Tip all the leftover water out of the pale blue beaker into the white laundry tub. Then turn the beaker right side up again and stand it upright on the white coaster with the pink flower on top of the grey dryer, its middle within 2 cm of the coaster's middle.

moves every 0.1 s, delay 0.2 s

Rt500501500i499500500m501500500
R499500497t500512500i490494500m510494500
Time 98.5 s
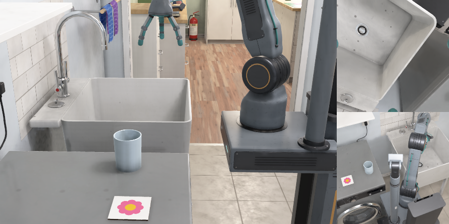C522 R495576626500600500497500400142t500418647i571541647m429541647e555495579

R498502492499500500500
R496506481498501499500t500510499i491495499m509495499
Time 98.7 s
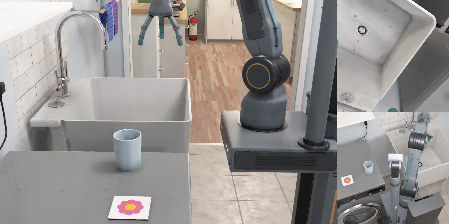C522 R495576626500600500497500400142t500419647i570540647m430540647e555495579

R493510470497501499500t500507499i497498499m503498499
R490514458496501498500t500506500i496498500m504498500
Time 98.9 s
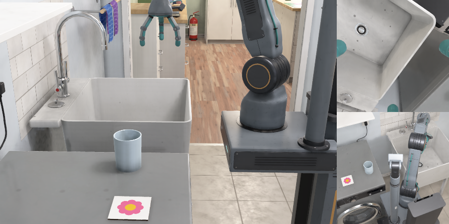C522 R495577624500600500497500400125t500429647i561535647m439535647e555495578

R488517449496501498500t500499501i495497501m505497501
R487519443495502497500t500507502i480489501m520489501
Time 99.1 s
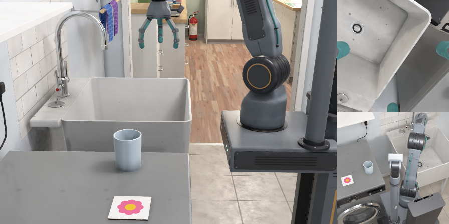C522 R493579618501600498496498400119t500434646i559534647m441534647e555495577

R487519441494502498500t500501500i499499500m501499500
R487519441494502498500t500508500i491495500m509495500
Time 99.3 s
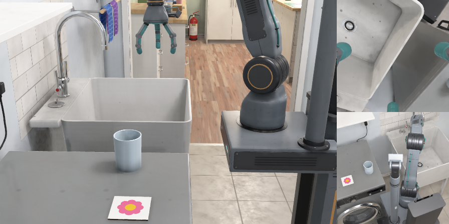C522 R491582609502600495495495400114t500434647i556532647m444532647e554495575

R487519441494502498500t500498499i508505499m492505499
R487520441494502497500
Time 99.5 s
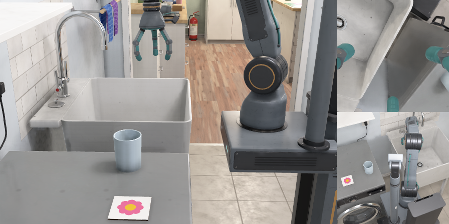C522 R489585599504600492494492400101t500438648i549528648m451528648e553495573

R486520441494502497500
R486520441494501498500
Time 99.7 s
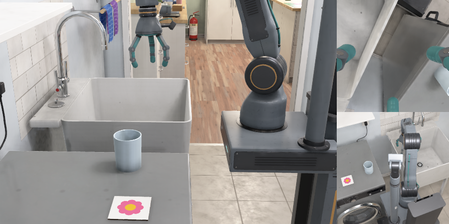C522 R486589588505599489493490401103t500438647i550529647m450529647e551495571

R486519441494502498500
R487519441494502498500
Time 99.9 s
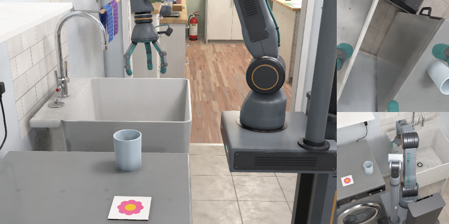C522 R484592578507599486491487401111t500436647i554532647m445532647e548495569

R487519441493502498500
R487520441493502498500
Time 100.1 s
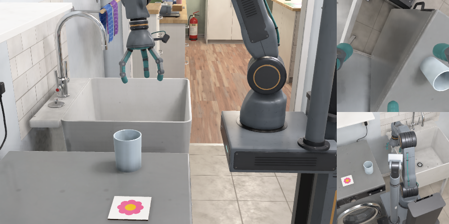C522 R481596568508598483490484402111t500436647i555532647m445532647e545496567

R486520442494502498500
R486519442494502498500
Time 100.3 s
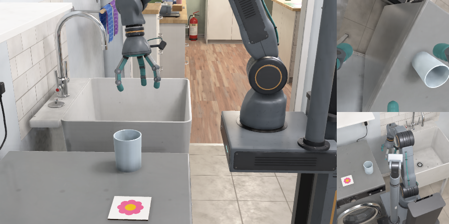C522 R479599557510597479489480403111t500436647i555532647m445532647e541498565

R486519443494502498500
R488517448494502498500
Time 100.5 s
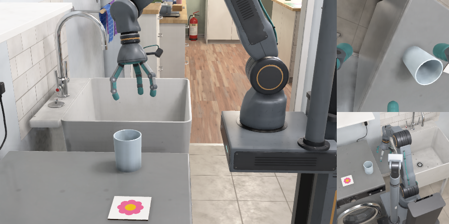C522 R477603547511597476487478403111t500436647i555532647m445532647e537499562

R490515456495501499500
R492511467496501499500
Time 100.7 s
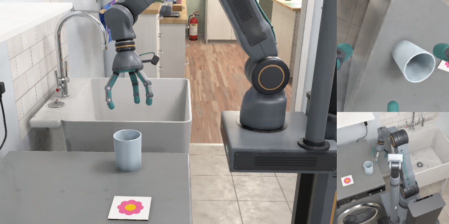C522 R474606537512596473486475404111t500436647i555532647m445532647e533502559

R494507477497501500500
R497503487
